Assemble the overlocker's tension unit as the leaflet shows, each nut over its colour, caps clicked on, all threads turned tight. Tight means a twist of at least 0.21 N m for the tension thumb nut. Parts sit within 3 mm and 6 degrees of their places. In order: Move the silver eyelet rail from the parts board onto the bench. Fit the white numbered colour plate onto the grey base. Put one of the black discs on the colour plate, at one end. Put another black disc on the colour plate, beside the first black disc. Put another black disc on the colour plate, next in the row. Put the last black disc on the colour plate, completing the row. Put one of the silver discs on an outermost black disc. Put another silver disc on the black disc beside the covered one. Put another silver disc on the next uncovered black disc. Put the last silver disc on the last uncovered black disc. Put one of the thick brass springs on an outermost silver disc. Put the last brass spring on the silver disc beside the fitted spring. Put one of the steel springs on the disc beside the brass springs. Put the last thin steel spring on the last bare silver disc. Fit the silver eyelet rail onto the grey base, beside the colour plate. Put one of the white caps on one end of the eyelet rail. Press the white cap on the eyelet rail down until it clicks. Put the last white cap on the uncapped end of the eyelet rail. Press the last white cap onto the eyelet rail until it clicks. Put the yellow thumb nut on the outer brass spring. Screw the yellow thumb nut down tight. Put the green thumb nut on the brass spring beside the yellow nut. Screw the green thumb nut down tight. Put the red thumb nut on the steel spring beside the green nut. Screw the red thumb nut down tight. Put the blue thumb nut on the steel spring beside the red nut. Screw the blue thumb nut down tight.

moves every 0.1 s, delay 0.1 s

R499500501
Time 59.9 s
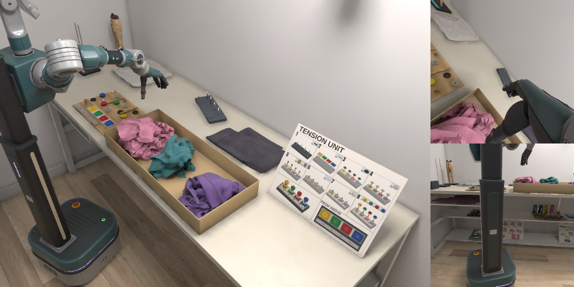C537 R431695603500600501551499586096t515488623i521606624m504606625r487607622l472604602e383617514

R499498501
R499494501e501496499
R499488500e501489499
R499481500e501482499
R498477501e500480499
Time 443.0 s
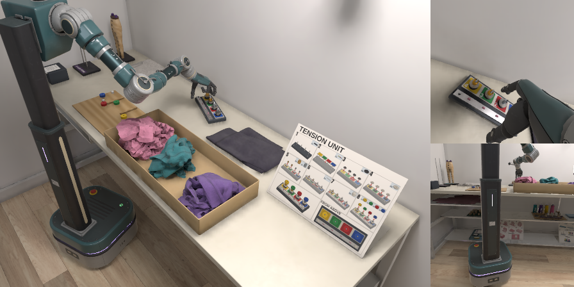C537 R483731662501600502595498532084t516498625i523595627m506600626r490540566l479539560e421679577

R450498518500492500500t499509500m500489500e493506497
R448499520500491500500t500511500i500495499m500488500e491508500
R445501520499491501500t500512500i500489500m500488500e489510503
R444500520499491501500t500510500i500489500m500488500
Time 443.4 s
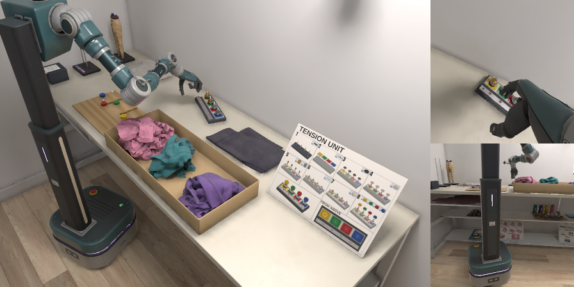C537 R463730669502600502590498543061t515512625i523589626m506585626r490540566l479539560e417682577

R444499520500491500500t500509500i500489500m500488500
R445499520500490500500t500508500i500488500m500488500
R445500519500490501500t500502500i500488500m500494500
R445500520500491501500t500503500i500494500m500496500
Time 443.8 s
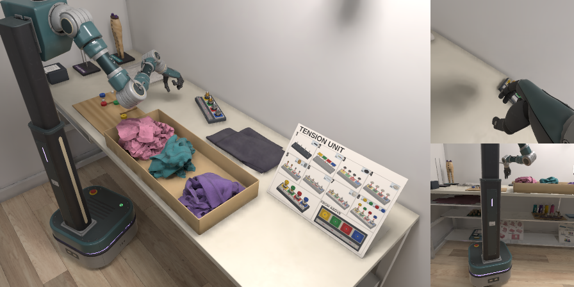C537 R441730678501600501584498555035t515523625i523574626m506571626r490540566l479539560e411688580

R445501519500491501500t500502499m500498499e487512514
R445501520500491500500t501509498i500498499m500495498r500500498l500500499e487512516
R446502519500491500500t500501500i500498500m500499500r500499500l500501500
R445504519499491500500i500499500m500501501r500500501l500501500
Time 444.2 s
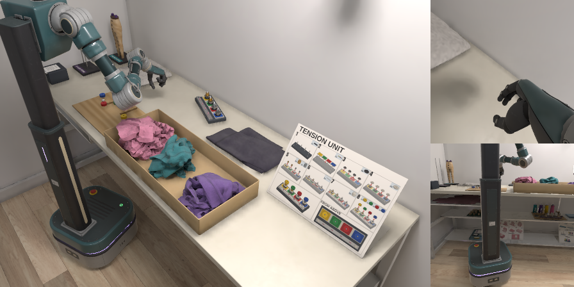C537 R418731686501600501576499565025t515528624i523569625m506566624r490540565l479539559e405694587

R445506520500490501500m500502501r500500501l500500501
R445508520500490501500
R446509519500491500500e481511519
R446509519500491500500
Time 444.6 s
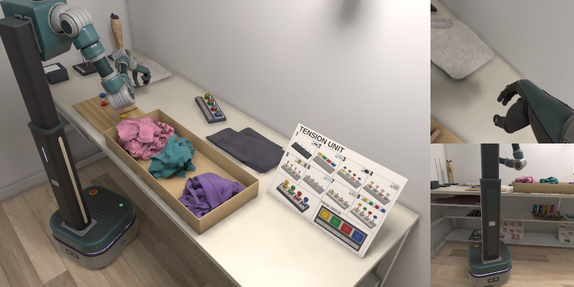C537 R396733694500600501567499575028t515525625i523568625m506568625r490540566l479539560e396699595

R446509519500491500500
R445509519500491501500
R445509519500491501500
R447510519500491500500e479504522
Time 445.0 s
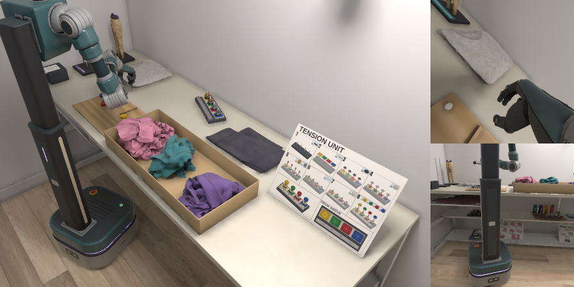C537 R374737702500600500557500582028t515525625i523568625m506568625r490540566l478539560e386703604

R454514516500492500500
R463518513500493500500
R477518508
R488515503
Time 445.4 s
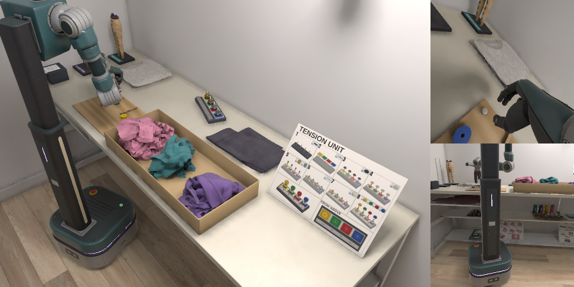C537 R357743708500600500547500588028t515525625i523568625m506568625r490540566l478539560e379704610

R496509500
hold
R499500500
hold
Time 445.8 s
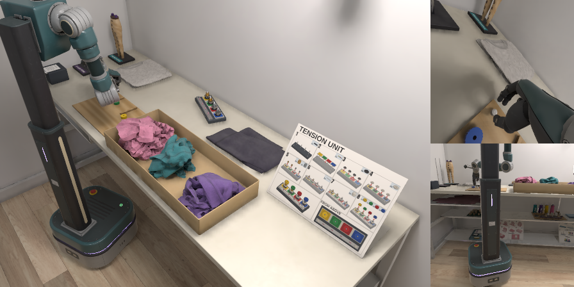C537 R356747709500600500547500588028t515525625i523568625m506568625r490540566l478539560e378704610

R498500499
R497502498
R496505496
R497509497
R498511498
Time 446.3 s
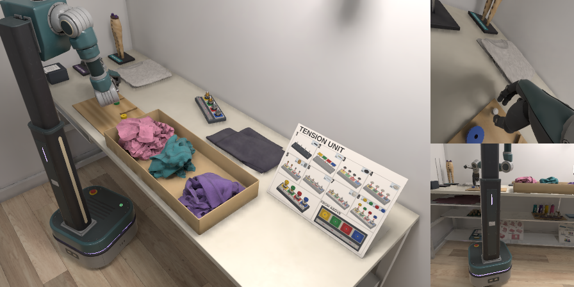C537 R355748708500600500547500588028t515525625i523568625m506568625r490540566l478539560e378704609

R499510499
R499508499
R499505500
hold
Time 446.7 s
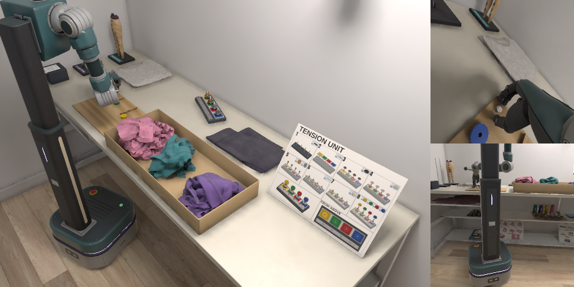C537 R355752708500600500547500588028t515525625i523568625m506568625r490540566l478539560e377704609

hold
Rt500504500i500497500m500497500
Rt500507500i500495500m500495500
Rm500495500
Rt501508499i500495500m500495500
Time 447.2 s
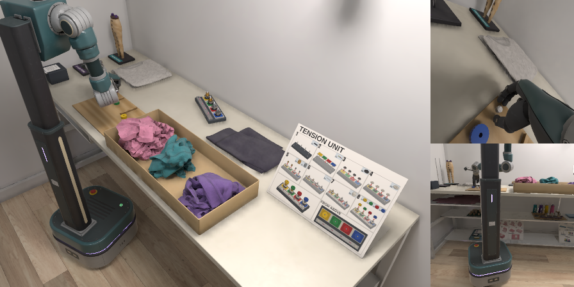C537 R355752708500600500547500588023t514527625i523565625m506565625r490540566l478539560e377704609

Rt501508499i500495500m500495500
Ri500495500m500495500
Rt500505500i500495500m500495500
Rt500502500i500494500m500494500
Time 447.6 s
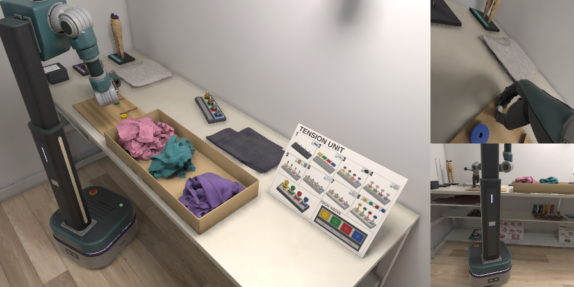C537 R355752708500600500547500588011t515534624i524560626m506559626r490540566l478539560e377704609

Rt500501500i500497500m500499500
Rt501508497i499496498m500497498r500500499l500500499
R498502498t502517494i499494497m499494496r500500497l501500497
Rt502522492i498491496m499491495
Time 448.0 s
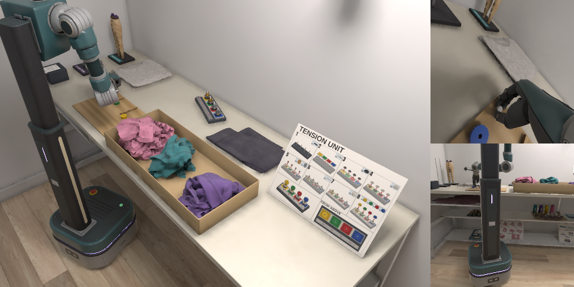C537 R355752708500600500547500588008t515534624i524557626m506557625r490540566l478539559e377704609

Rt502519493r500500497l501501497
Ri498490496m500491496r500500497l501500497
Rr500500497
Rr500500497l500500498
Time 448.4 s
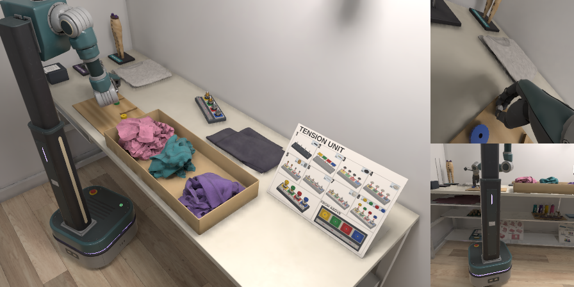C537 R355752708500600500547500588006t516537624i524557625m506557625r490540562l479540556e377704609

hold
R499499499r500501497l500500498
R500491499
R502481499r500501498l500501498
